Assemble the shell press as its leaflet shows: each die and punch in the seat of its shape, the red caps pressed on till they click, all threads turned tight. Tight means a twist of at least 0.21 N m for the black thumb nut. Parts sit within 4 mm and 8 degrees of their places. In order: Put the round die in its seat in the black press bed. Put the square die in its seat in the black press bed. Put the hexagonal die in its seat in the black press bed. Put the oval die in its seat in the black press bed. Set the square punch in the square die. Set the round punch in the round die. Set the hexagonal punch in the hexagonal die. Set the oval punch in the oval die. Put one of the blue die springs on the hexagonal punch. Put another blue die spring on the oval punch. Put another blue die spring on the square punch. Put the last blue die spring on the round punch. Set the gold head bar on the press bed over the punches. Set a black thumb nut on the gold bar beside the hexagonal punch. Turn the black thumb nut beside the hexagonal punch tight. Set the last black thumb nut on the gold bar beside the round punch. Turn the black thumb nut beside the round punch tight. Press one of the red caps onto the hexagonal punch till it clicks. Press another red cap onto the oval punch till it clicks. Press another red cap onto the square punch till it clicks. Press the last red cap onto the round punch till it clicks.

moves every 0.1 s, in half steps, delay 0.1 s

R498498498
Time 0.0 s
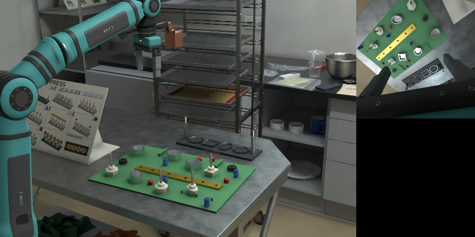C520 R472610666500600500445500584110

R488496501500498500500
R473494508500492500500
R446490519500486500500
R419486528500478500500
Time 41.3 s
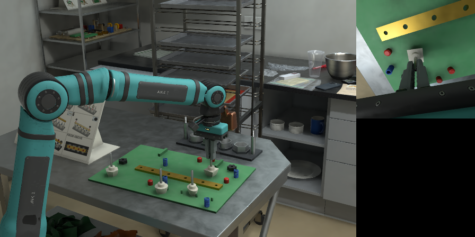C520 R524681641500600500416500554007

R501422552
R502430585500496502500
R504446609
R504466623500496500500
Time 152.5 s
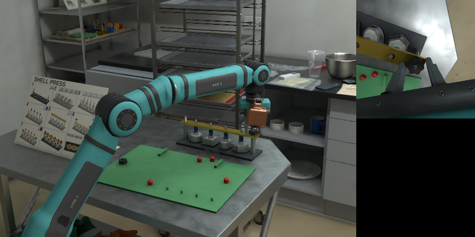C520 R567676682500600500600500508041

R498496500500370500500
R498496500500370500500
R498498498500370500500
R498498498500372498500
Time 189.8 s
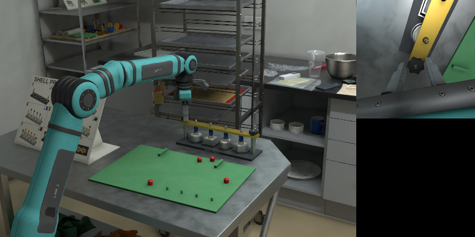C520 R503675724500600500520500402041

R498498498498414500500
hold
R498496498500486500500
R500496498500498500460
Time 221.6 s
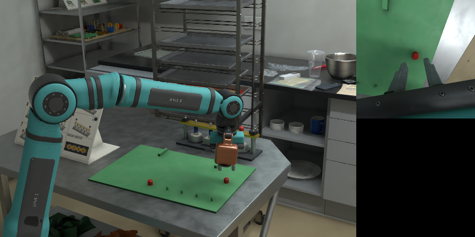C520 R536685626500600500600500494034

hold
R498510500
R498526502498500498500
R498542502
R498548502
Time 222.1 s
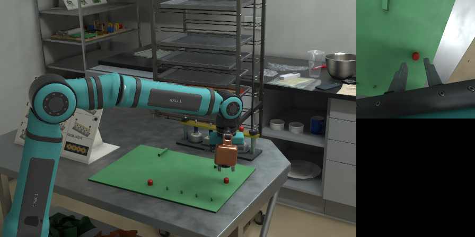C520 R536687626500600500600500494034

R498544500
R498534500
R498520500
hold
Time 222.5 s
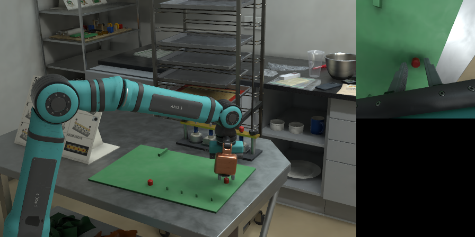C520 R536696626500600500600500494034

hold
R498498500500500500466
hold
hold
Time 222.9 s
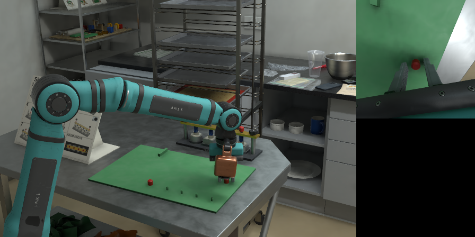C520 R536696626500600500600500494017

hold
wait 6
R498478500
R498456502
R497420506
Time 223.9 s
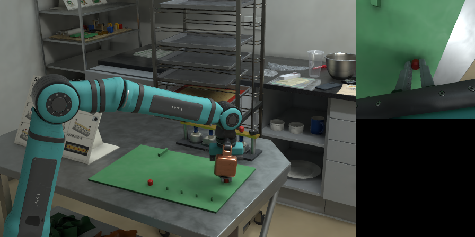C520 R536694626500600500600500494017

R497394516
R495378534
R493378554
R490394579
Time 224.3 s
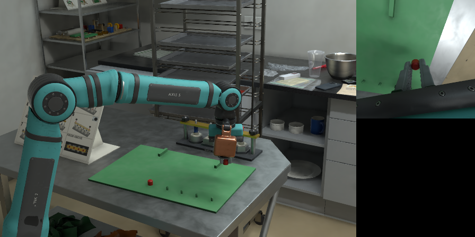C520 R535675631501600499600499494017

R488414601
R485440619
R484460629
R483478635
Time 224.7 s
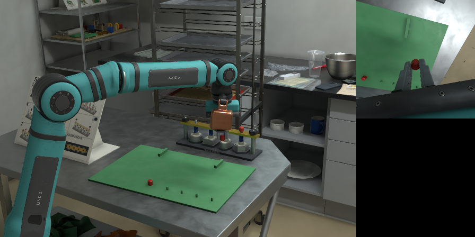C520 R533663650501600499600499494017

R483488637
R483496637
R483498635
R483500635
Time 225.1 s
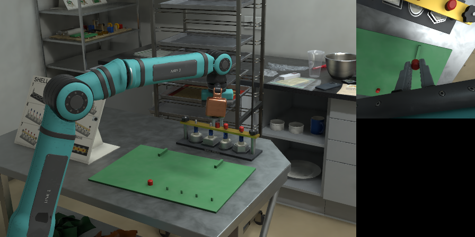C520 R531662674501600499600499494017

R483502635
R483504633
R484506627
R488512603
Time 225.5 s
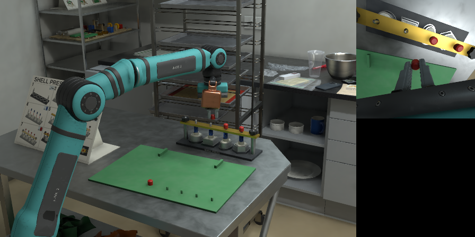C520 R528663697501600499600499494017

R491516573
R494512538
R497504514
R498498502502500500500
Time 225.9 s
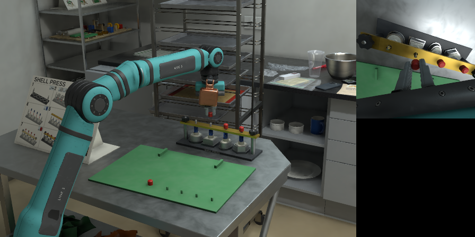C520 R527665707500600499600499494017

hold
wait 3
R500496496
R501496494
hold
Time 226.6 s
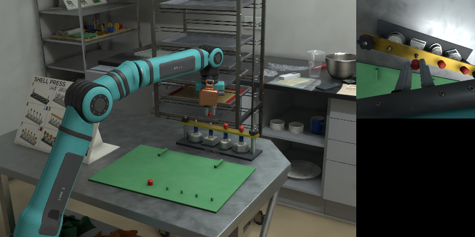C520 R527665707500600500600500494017

hold
hold
R500516498
R500532498
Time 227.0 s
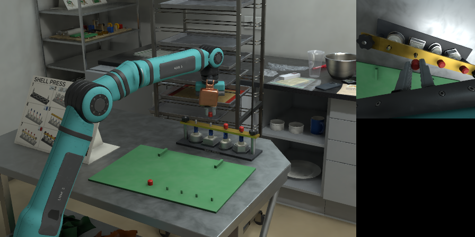C520 R527665707500600500600500494017

R500542498
R500536498
R500530498
R500526498
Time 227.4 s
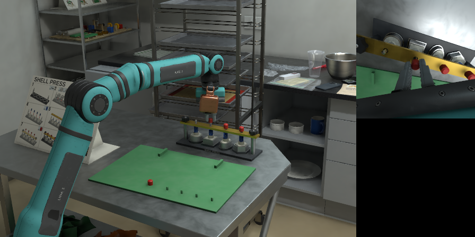C520 R528673707500600500600500494017

R500526498
R498524498
R500524498
hold
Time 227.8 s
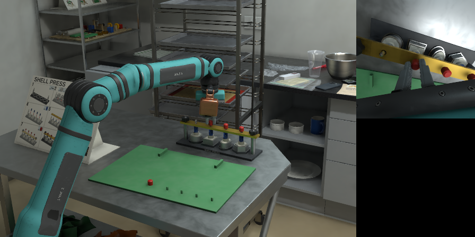C520 R528674707501600501600499494017

hold
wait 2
R500514498
R500506498
R498500498
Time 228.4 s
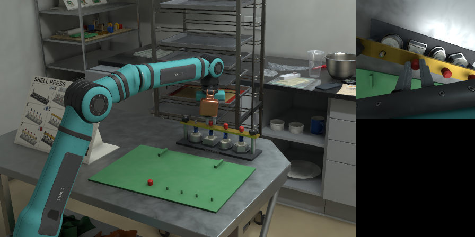C520 R528675707501600500600499494017

R498494498
R498492498
hold
hold
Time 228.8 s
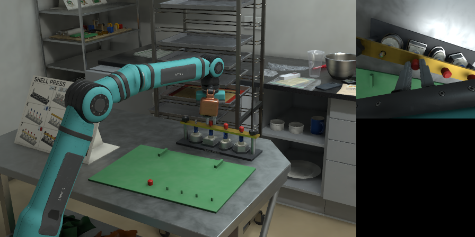C520 R528674707500600500600500494017

hold
R498496498
R498498498500500500510
R498500498500500500508
hold
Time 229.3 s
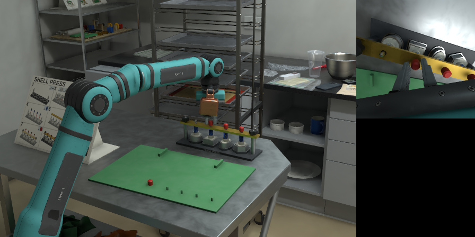C520 R528674707500600500600500494027

hold
R500494496
R497480494
R491466485
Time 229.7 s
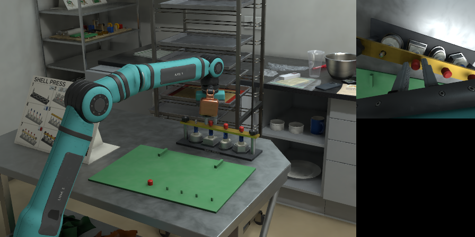C520 R528674707500600500600500494025

R472462459
R451468427
R433478403
R426486393500500500509
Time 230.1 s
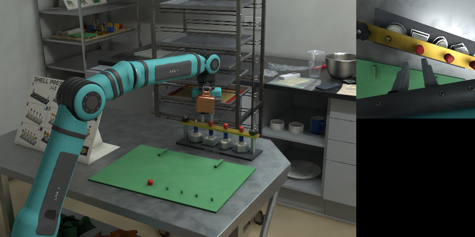C520 R521669697500600500600500494025

R424492390
R424496390
R422496390
R422496390
